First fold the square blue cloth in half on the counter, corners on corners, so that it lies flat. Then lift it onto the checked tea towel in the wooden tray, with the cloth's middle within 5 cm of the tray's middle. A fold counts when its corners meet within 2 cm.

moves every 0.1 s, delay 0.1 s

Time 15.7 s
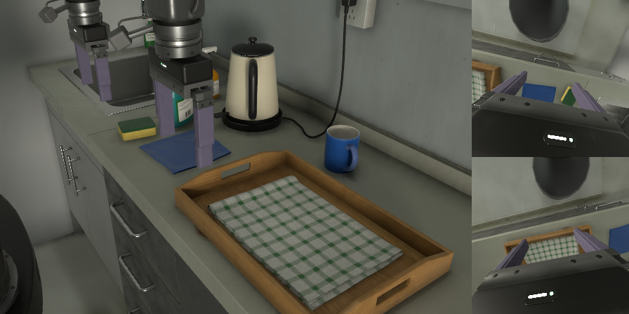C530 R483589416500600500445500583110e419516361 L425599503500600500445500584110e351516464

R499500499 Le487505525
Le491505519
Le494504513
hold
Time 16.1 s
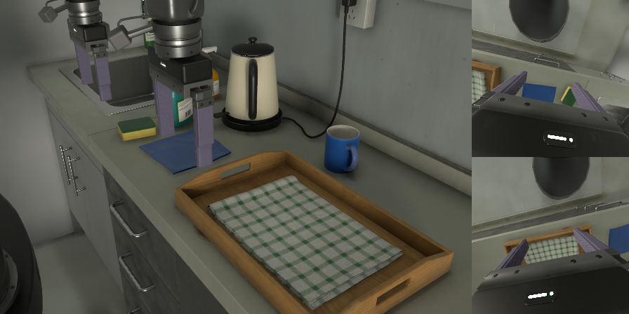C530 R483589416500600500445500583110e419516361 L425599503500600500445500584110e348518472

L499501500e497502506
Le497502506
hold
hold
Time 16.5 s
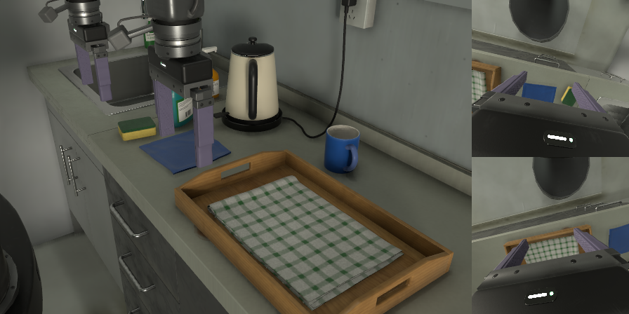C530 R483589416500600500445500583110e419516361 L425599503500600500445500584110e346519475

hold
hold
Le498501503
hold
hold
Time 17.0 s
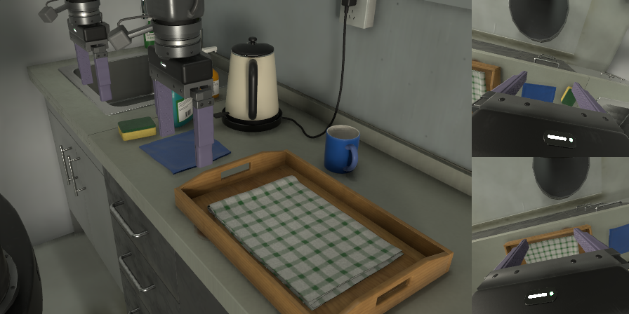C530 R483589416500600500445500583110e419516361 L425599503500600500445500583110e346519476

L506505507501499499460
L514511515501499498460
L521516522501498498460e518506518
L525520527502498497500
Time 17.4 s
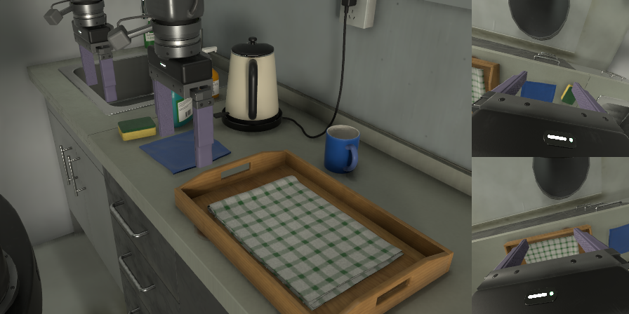C530 R483589416500600500445500583110e419516361 L429602507501600500444500583110e350521482

L529522531503498496460
L528524532503497496460
L526524530503497496460
L526525529503498496461
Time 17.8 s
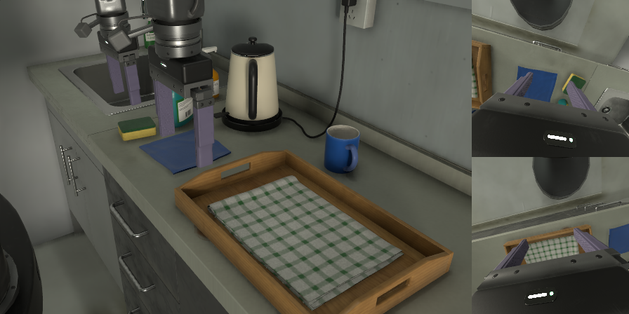C530 R483589416500600500445500583110e419516361 L440610519505600503441500581079e359525489

L526526528
L525528527
L523530525501499499500
L521532523
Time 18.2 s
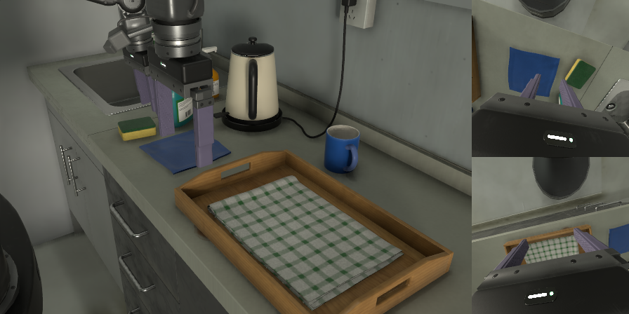C530 R483589416500600500445500583110e418516361 L452622531507600505440500580043e370532498

L516528517
L509521511
L503511506
hold
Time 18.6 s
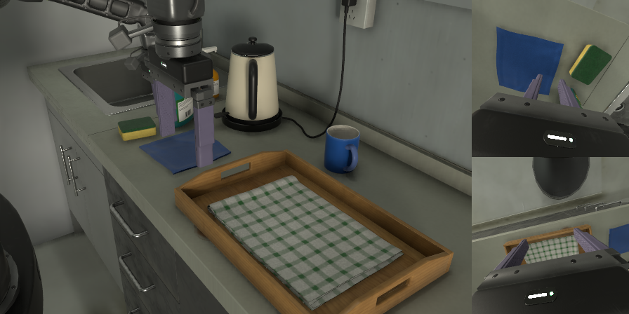C530 R483589416500600500445500583110e418516361 L459634539507600506439500580040e379541503

L500500499
hold
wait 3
L499501499
hold
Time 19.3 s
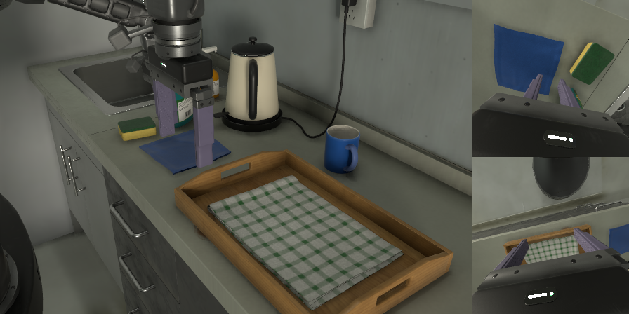C530 R483589416500600500445500583110e418516361 L459635540508599506439500579040e379541504

hold
L499500499
hold
L499509499
L498524499499501501500e504510508
L498531500
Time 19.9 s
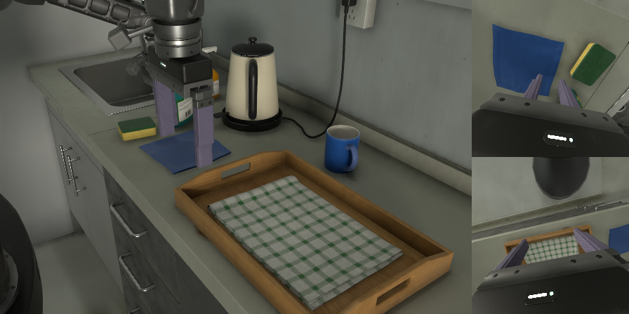C530 R483589416500600500445500583110e418516361 L459637540508600506439500580040e380541504

L499528500
L500521499
L499514499
L499508500
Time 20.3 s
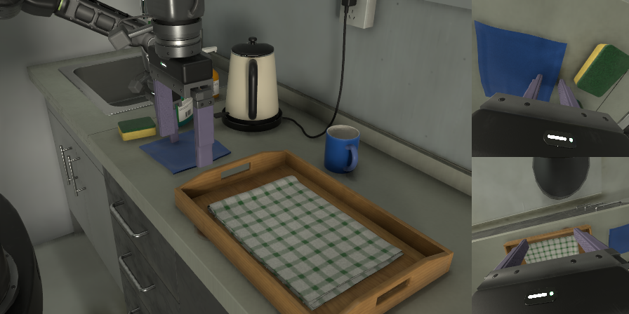C530 R483589416500600500445500583110e418516361 L459649540507600505440500580040e382547507

hold
hold
hold
L499502500500500501460
hold
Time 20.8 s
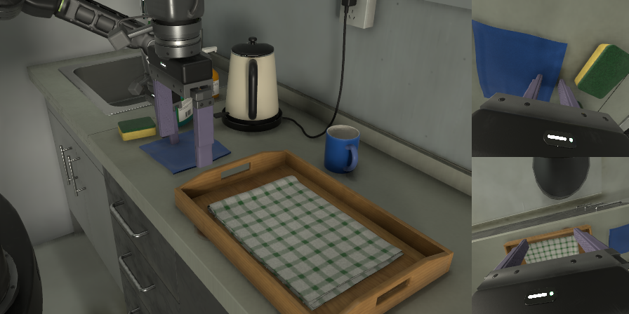C530 R483589416500600500445500583110e419516361 L459649540507600505440501580040e382547507

hold
hold
hold
L499503499501500500500
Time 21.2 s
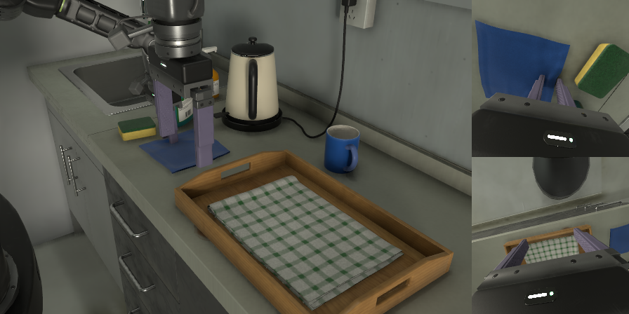C530 R483589416500600500445500583110e419516361 L459649540507600505440501580020e383547507

hold
hold
hold
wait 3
L501492496500501500500
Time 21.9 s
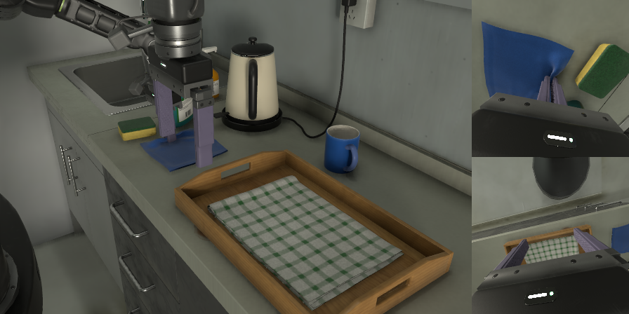C530 R483589416500600500445500583110e419516361 L459649539507600505440500580006e382547507

L505481491
L510476484501501500500
L513478480500501500500
L516484477
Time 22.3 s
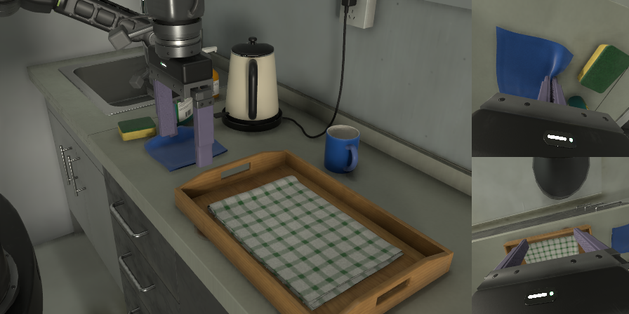C530 R483589416500600500445500583110e418516361 L462641535507600506441500581005e383543504

L517491475
L517500474
L516506476
L515511479
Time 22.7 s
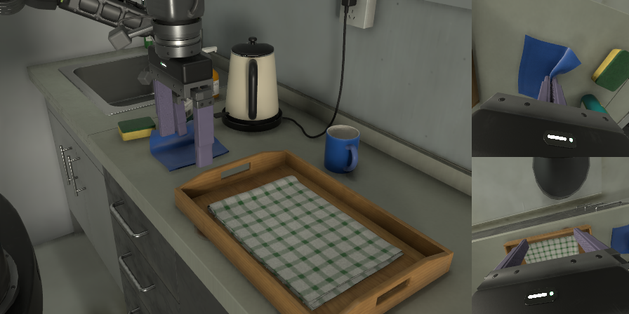C530 R483589416500600500445500583110e418516361 L470639524507600505441500581005e388543501

L512513483
L508513488
L505510492500500500537
L501506496
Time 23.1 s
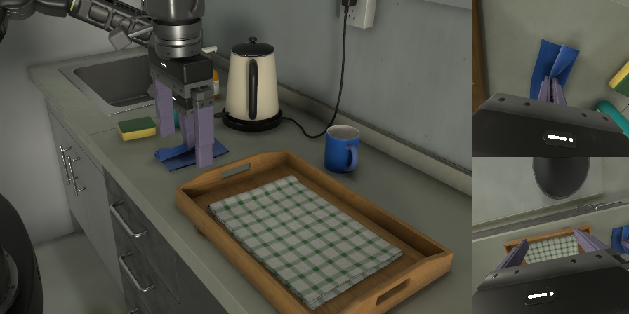C530 R483589416500600500445500583110e418516361 L475643518507600505441500581005e392545500

L500502498
hold
hold
hold
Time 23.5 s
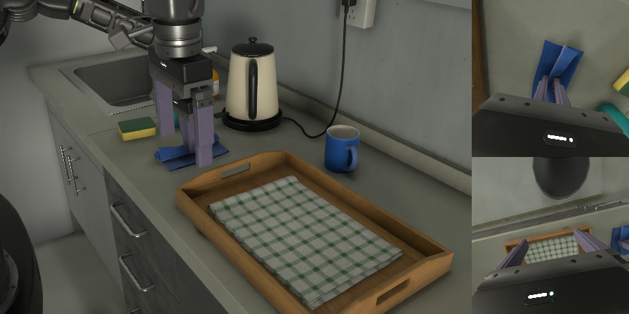C530 R483589416500600500445500583110e418516361 L475645517507600505441500581024e393546499

hold
hold
hold
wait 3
R495502514500494499460e507501501 L496487493
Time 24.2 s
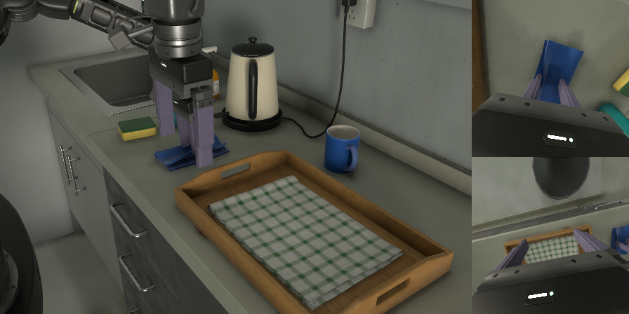C530 R483589416500600500445500583110e418516361 L475644517507600505441500581042e393546499

R490503528500487499460e504500513 L492474487
R488503535500484499460e495498528 L482471489
R487505540500482498500 L471474494499501501500
R486507542500482498460 L464476501499501502500
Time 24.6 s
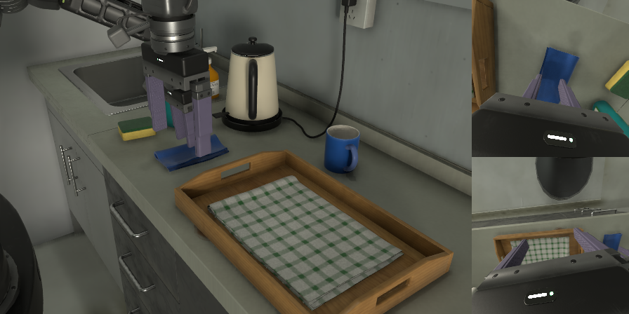C530 R480590426501600499432501574107e419516367 L472636513507600505441500581042e388540497

R487507542501482499460 L460479508499501502500
R488508541501482499460 L459481513498501502500
R488509540501481498462 L459483517
R488511540501481498500 L459484519499500502500
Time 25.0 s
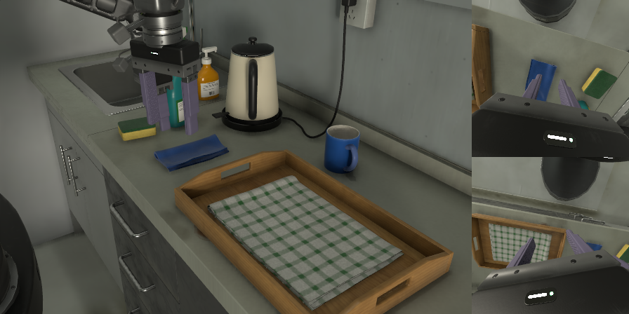C530 R474593445503600499415503552071e415517383 L455626516506600504443500582042e373531495

R488512540501482498500e500507526 L459485521499501503500
R489513540501482499500e500509527 L460486522498501503500
R489514539501481499500e494511531 L461487523
R489516538501481498500e492513531 L461488524499501502500
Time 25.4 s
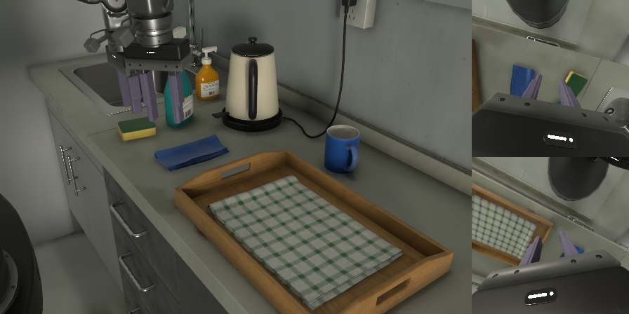C530 R469599465505600500403504523042e413522400 L435618527503600501444500583042e358526491

R489518537501482498500e491515531 L462489523
R491520536501482498500e494516530 L470491519499500502500
R491522535501482498500e494518530 L479493513
R492524534501482499500e495520528 L489497506
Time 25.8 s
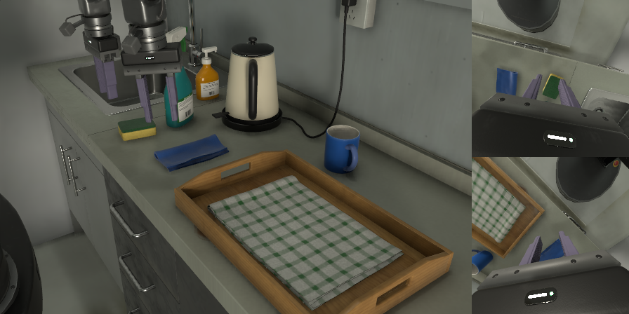C530 R464607481507600502400507494042e410529414 L421613536501600500444501583042e353524489

R493526533501481498500e495521527
R494528530501481498500e496521525
R493530528501482498500e496523524
R495533527501482498500e498523522
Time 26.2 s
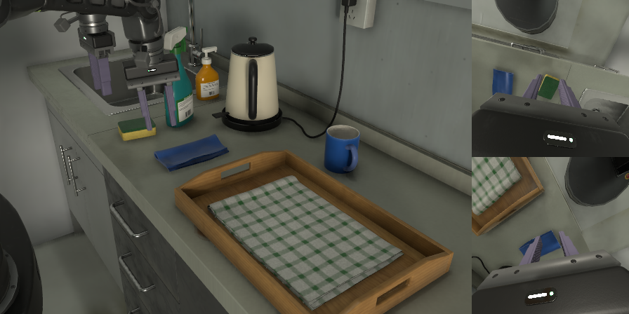C530 R461618494507600503405508470042e409536423 L419613537500600500444500583042e353524489

R496533524501482498500e498524521
R497529518501485499500e498520516
R498523512501488499500
R500512506501493499500
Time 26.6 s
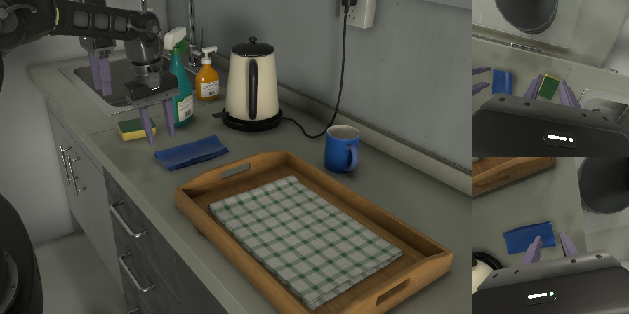C530 R459632505508600505416509447042e408547432 L419613537500600500444500583042e353524489

hold
R499500499
hold
hold
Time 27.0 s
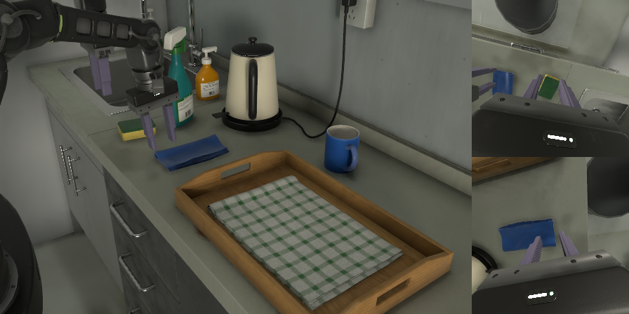C530 R459635507508599506419510442042e408549433 L419613537500600500444500583042e353524489

hold
hold
R500501498
hold
R500500498
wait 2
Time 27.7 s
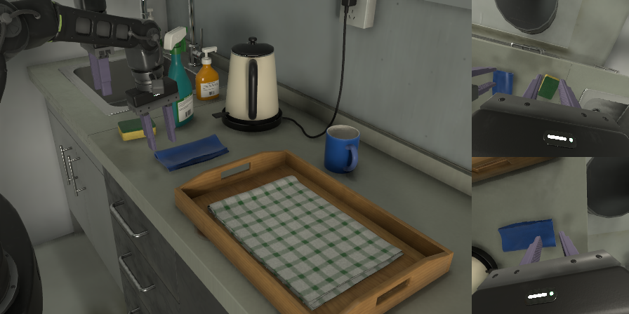C530 R459635507508599506419510442042e408548433 L419613537500600500444500583042e353524489

R499514502500504500500
R499527505500506500500
R500530504500504500500
R500524500
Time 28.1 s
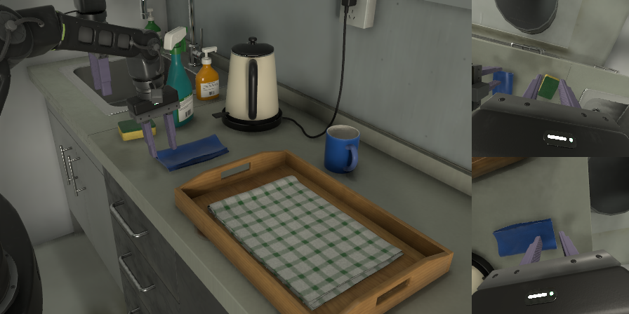C530 R459644508509599505416510446042e409553436 L419613538500600500444500583042e353524489

R500517498
R500511498501500500460
R500506499501500500460
R501502500500500500460
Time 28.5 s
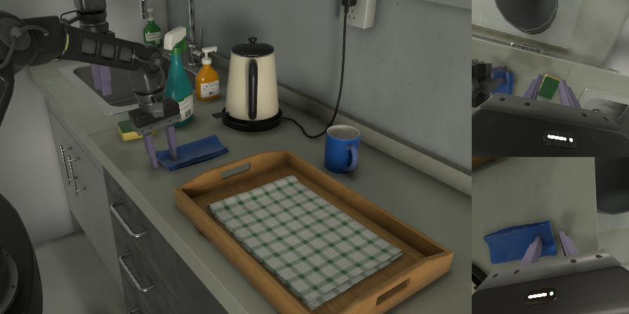C530 R459649508509599506416511447041e409555437 L419613537500600500444500583042e353524489

R503501501500500500460
R504501501
R504501501
R505501501
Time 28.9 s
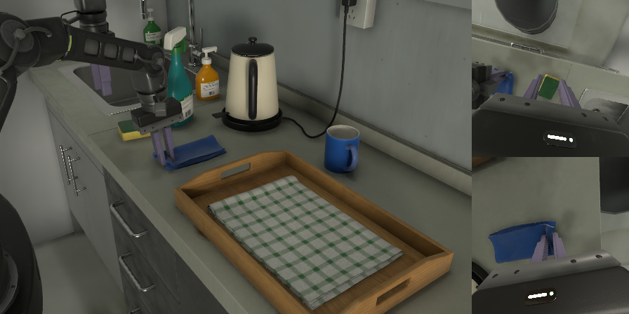C530 R460649510509599506416511447007e410556438 L419613537500600500444500583042e353524489

hold
R502502499 L500500499
R500502499
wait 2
R503492501500500499500
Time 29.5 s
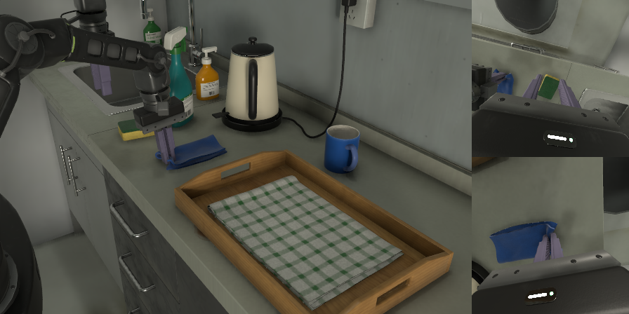C530 R461649510509599506416511447006e411557438 L419613537500600500444500583042e353524489

R507480503502500497500
R512467506503500495500
R516459508504500494500
R520457510504500493500
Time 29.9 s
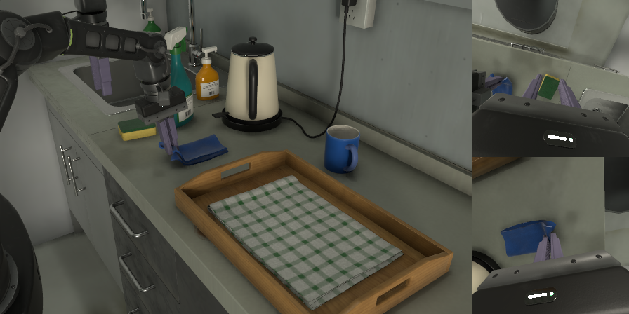C530 R465638512514599509417517447006e411554436 L419613537500600500444500583042e353524489

R522457510504500493500
R524458509505500493500
R524458508505500492500
R524457506505500492500
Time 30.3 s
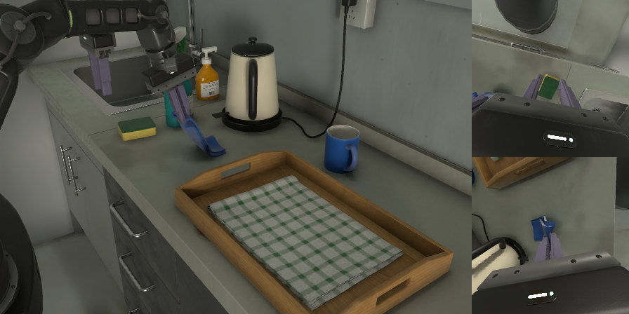C530 R475619517524596515419528449006e414552435 L419613537500600500444500583042e353524489

R524457504505500493500
R524457500505500493500
R523458497505500493500
R519462495504500493500
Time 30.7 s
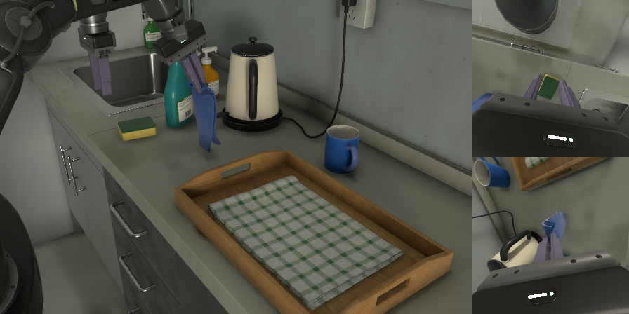C530 R485602519533592521422539451006e418550433 L419613537500600500444500583042e353524489

R514469494503500494500
R507483495
hold
hold
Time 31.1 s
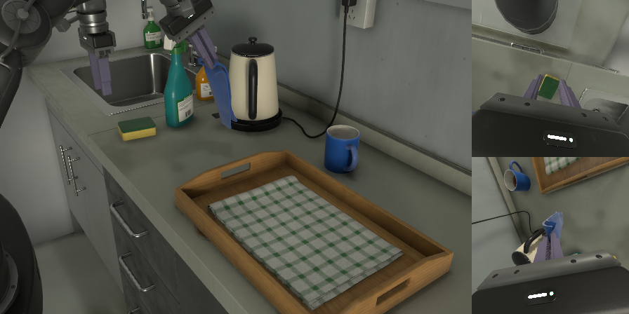C530 R491589517539589525425546452006e419547431 L419613537500600500444500583042e353524489

hold
R500500498501500499500
hold
hold
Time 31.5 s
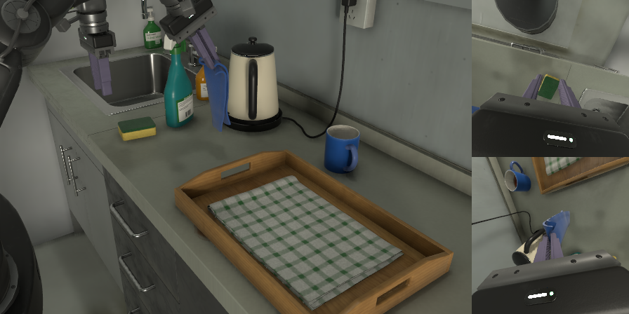C530 R491589517540588525426547452006e418546431 L419613537500600500444500583042e353524489

hold
hold
hold
hold
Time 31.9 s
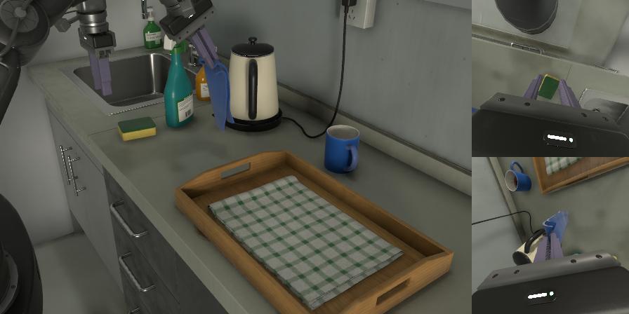C530 R491589517540588525426547453006e418546431 L419613537500600500444500583042e353524489

hold
hold
hold
hold
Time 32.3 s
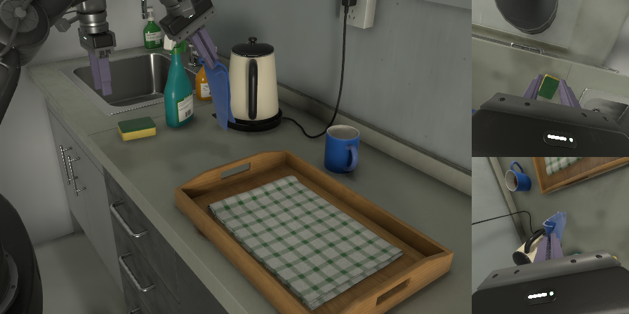C530 R491589517540588525426547453006e418546431 L419613537500600500444500583042e353524489

hold
hold
hold
hold
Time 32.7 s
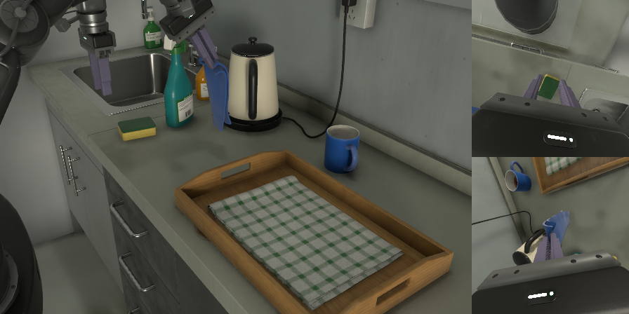C530 R491589517540588525426547453006e418546431 L419613537500600500444500583042e353524489

hold
hold
R508500490501501499500
R518499479501501498500
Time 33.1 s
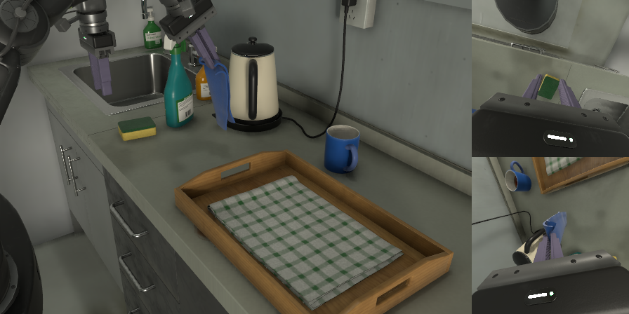C530 R492589517540588525426547453006e418545430 L419613538500600500444500583042e353524489

R525498470502502497500e496480484
R530498465502502496500
R532499462502502496500
R533500462502503496500
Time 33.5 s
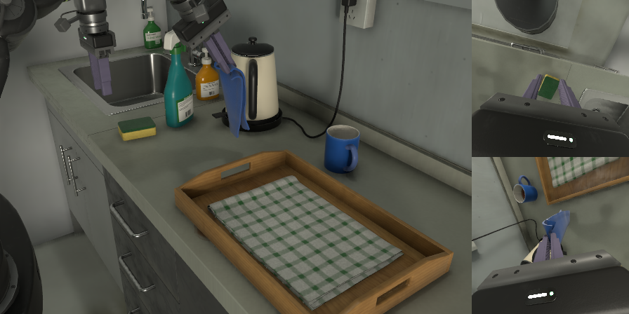C530 R502588506543586526426551455005e417539424 L419613537500600500444500583042e353524489

R533501461502503496500
R532503462502502496500
R532503462502502496500
R532504462502503496500
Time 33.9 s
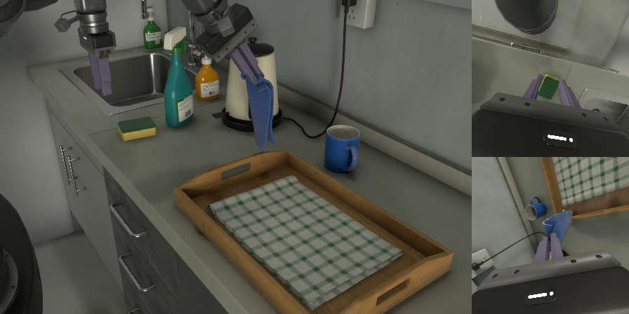C530 R518589487549583527428556460005e419531415 L419613537500600500444500583042e353524489

R532505461502503496500
R532506461502502496500
R531508462502502496500
R531510462502503497500
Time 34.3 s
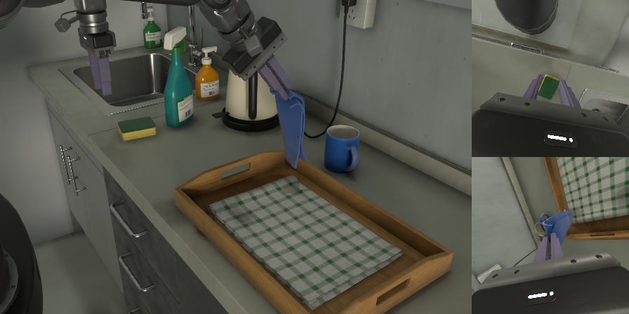C530 R533591471555579528430561464005e424528409 L419613537500600500444500583042e353524489

R530512463502502497500
R529514464
R525516469501501499500
R518519476e513504499
